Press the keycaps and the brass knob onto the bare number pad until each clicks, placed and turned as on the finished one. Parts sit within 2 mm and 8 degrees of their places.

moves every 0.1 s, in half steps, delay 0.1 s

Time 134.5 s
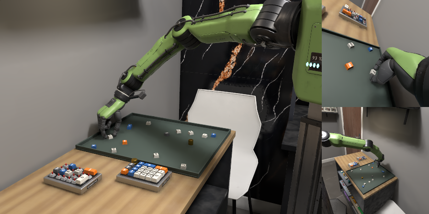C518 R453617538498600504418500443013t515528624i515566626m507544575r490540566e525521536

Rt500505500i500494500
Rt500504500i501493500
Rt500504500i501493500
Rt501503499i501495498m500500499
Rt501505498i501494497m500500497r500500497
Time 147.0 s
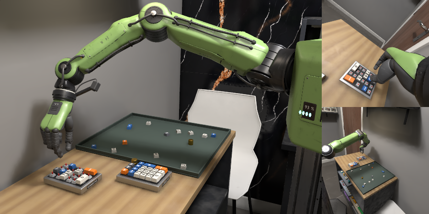C518 R433595460507599508464511407011t515529624i515565626m506544574r490540566e497510493

R503452500e500454500
R503454500e500456500
R503452500e500454500
R503452500e500456500
R502454501e500456500
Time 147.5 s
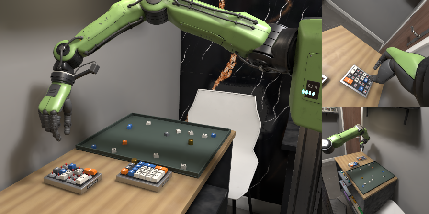C518 R434582460508599508464511407011t515529624i515565626m506544574r490540566e497497493

R502454501e500456500
R502454501e500456500
R503456500e500456500
R503466500e498458499
R503478500e498472499
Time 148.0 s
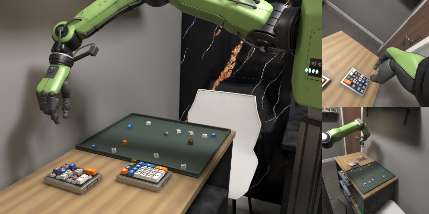C518 R434570460507599509464511407011t515529624i515565626m506544574r490540566e497485493

hold
hold
hold
hold
hold
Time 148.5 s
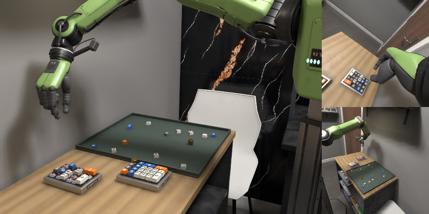C518 R434568460507599509463511408011t515529624i515565626m506544574r490540566e497481493

R512516507496498502500t500498500i500501500
R528538517491496505500
R546562526484494510500
R559576529480492512500
R569584526480492515500
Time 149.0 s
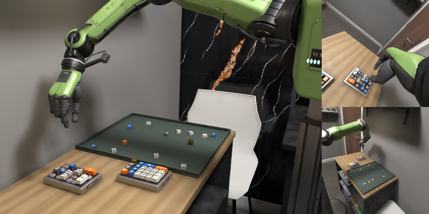C518 R440577464502600501466502406013t515527624i515566626m506544574r490540566e499485502

R571584520482492516500
R573582517482494516500
R571578513483496515500
R559564509487498513500
R543546506490498510500
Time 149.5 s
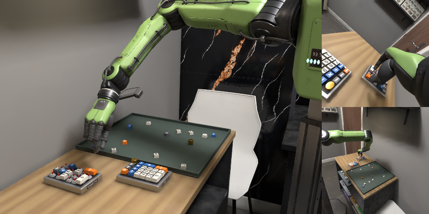C518 R459599468488598485472482406013t515527624i515566626m506544574r490540566e511504525

R523524503
R508506499
hold
hold
hold
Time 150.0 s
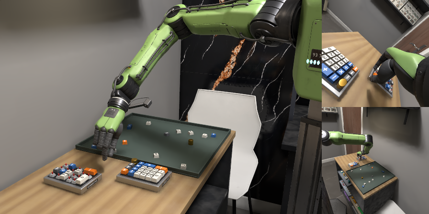C518 R463603468485597481474478406013t515527624i515566626m506544574r490540566e517512530

R500490500e500490500
R500476500e500476500
R500460500e500462500
R502448501e498452499
R503442500e497448498
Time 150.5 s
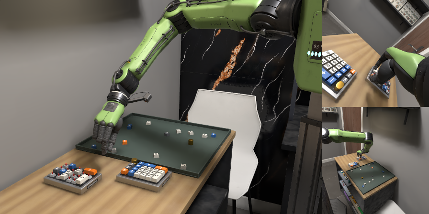C518 R462597468485597481474478406013t515527624i515566626m506544574r490540566e517508530

R503446500e498452499
R502450501e498454499
R503450502e500454500
R503452502e500456500
R503460502e503460502
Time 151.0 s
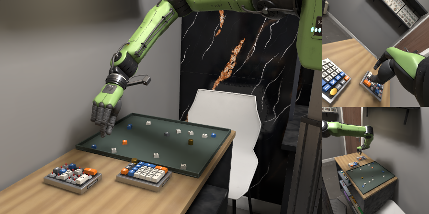C518 R462584468486597481474478406013t515527624i515566626m506544574r490540566e516494530

R504476501e505474504
hold
hold
hold
hold
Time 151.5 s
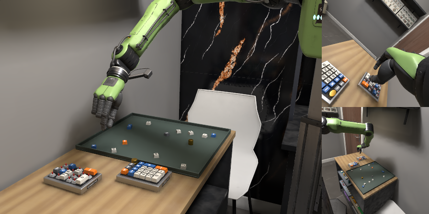C518 R463580468485597481474478406013t515527624i515566626m506544574r490540566e517489530

hold
R520514498502498501500
R542530495504496501500
R566546496507496501500
R583554494510496500500
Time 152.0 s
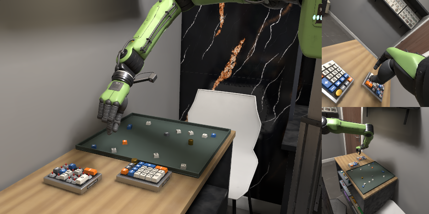C518 R469584468485597483475480405013t515527624i515566626m506544574r490540566e518490531

R594554497511494499500
R597550500511494499500
R601544501511494499500
R604538503510494500500
R603532508511494499500
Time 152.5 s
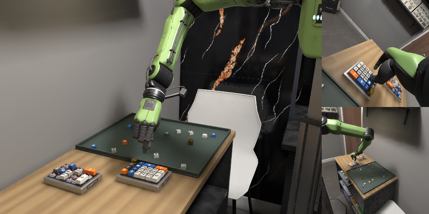C518 R494598468485599492480489403013t515527624i515566626m506544574r490540566e525496536

R601530513511496499500
R592534529514498501500
R577540545515502504500
R550540550512504507500
R528534542508504506500
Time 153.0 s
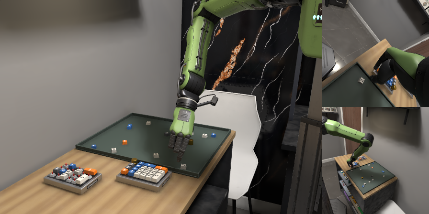C518 R517607476483599504481500402013t515527624i515566626m506544574r490540566e541504543

R509524525502504507500
R501518508498504506500
hold
R500502500499500502500
hold
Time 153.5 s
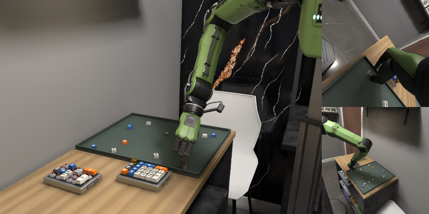C518 R519612480478598505478500402013t515527624i515566626m506544574r490540566e553510546

hold
hold
R500508500e498508499
R500522500e498522499
R501528498e500528500
R501520498e500520500
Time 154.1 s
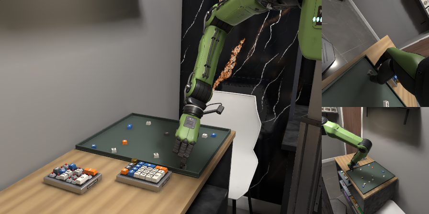C518 R519614481478597505479500402013t515527624i515566626m506544574r490540566e553512546

hold
R500500500
Ri500501500
hold
hold
Rt500506500i500495500
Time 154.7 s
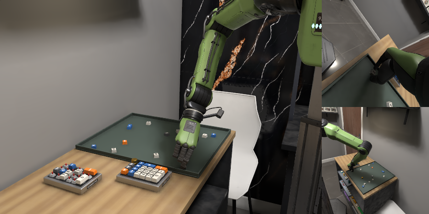C518 R519617480478597504479500402013t515527624i515565625m506544574r490540566e553514546

hold
Ri500494500
Rt500505500i501493500
Rt500505500i501492500
Rt500505500i501491499
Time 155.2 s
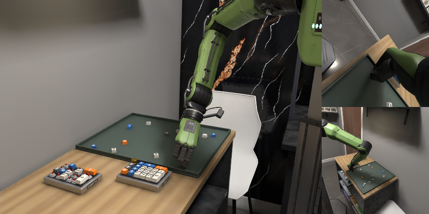C518 R519617480478597504479499402005t515533625i515561627m506544574r490540566e553514545

Rt500503499i501493498
Rt501507497i502491496m500500497r500500498
Rr500500497
Ri501492497m500500497
Rt501506499m500500497r500500497
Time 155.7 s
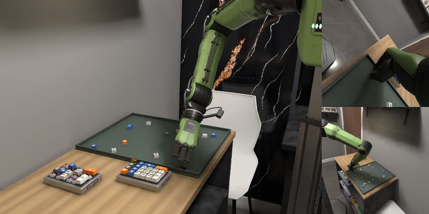C518 R519617480478597504479499402003t515534624i516560626m506544572r490540563e553515545

hold
Rm500500497r500500497
hold
Rm500500497r500501498
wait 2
R499492502504498495500
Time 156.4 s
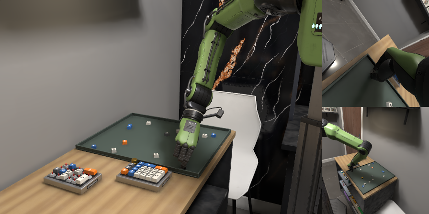C518 R519617480478597504479500402004t515534625i515560626m506544567r490541559e553515545

R499484502509498492500
R498480496515498491500t501506498i501494498
R497476490516500492500t501505498i501494499
R493464474512500497500m500500501r500500501
R482454455506498502500
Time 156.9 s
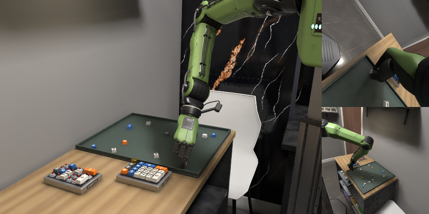C518 R519613480484598513480510403004t515533625i516559626m506544567r490541559e541508544

R460450444501498506500
R439450442497500508500
R420458450491502508500
R407466460488502509500
R400470472487500510500
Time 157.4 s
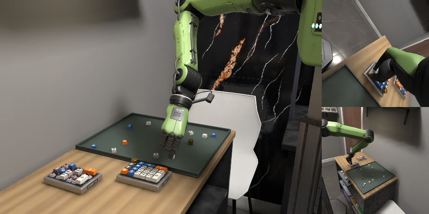C518 R507601467479597513479509403004t515533624i516559626m506544568r490541560e525499536

R400466478486500512500
R402462479484502510500
R405456481485502509500
R406452484488502509500
R410448488488502509500t500507498i501494498
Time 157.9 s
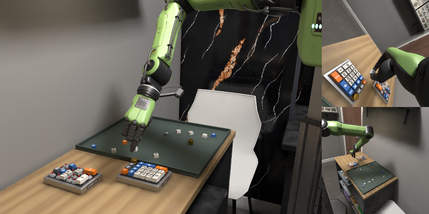C518 R480591460472596501478495403004t515533624i516559626m506544568r490541560e517494531

R428454492488502509500t500506498
R450466496491502505500
R474482500i501493498
R490494500499500502500t501505499i501494498
hold
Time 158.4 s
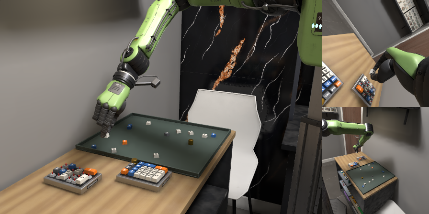C518 R463581458467594494477486404004t515533624i516559626m506544568r490541560e514490528

hold
Ri500495499
R501508498e500510500
R501524498e500526500
R500540500e502540501
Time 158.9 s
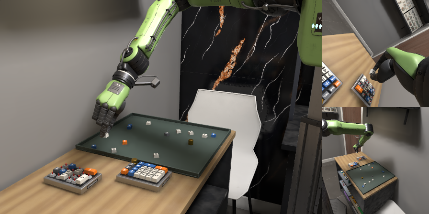C518 R463581458467594494477485404004t515533624i516559626m506544568r490541560e515490528

R498552499e505550504
R498558499e506554505
R500556497e505552504
R498552496e502548501
R497550495e500544500
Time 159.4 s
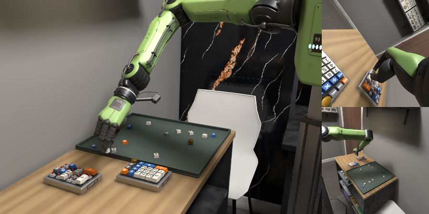C518 R464594459466594493477485404004t515533624i516559626m506544568r490541560e516503529

R495546493e498542499
R497534495e494534495
R498518496e495518496
hold
hold
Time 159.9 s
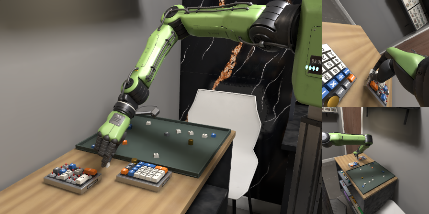C518 R463604458467594494477485404004t515533624i516559626m506544568r490541560e515513528

hold
hold
R486490499502504497500
R470478499503510492500
R454468497505514491500
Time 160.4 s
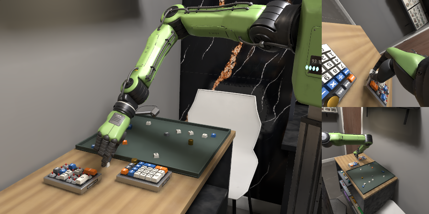C518 R462603458467594494476486404004t515533624i516559626m506544568r490541560e514511528

R444462497507518488500
R438458495507520488500
R441460491507520488500
R452468490506518489500
R465478490503514492500
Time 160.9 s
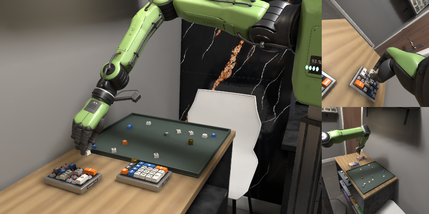C518 R448593457477597504460494408004t515533624i516559626m506544568r490541560e504495513

R482488494
hold
hold
hold
R500510500t500506499e500510500
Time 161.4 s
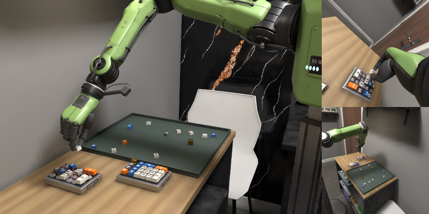C518 R444590456481598507454497411004t515533624i516559626m506544568r490541560e501491506

R500526500e500526500
R500542500e500538497
R498552499e497544495
R498556499e496546492
R498554499e497544495
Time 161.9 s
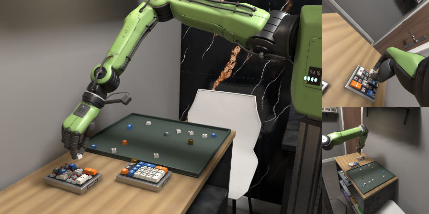C518 R444598456481598507454498411004t515533625i515559626m506544568r490541560e501498506

R498548499e498544499
R497538498e502544504
R497522498e502528504
Re502508501
hold
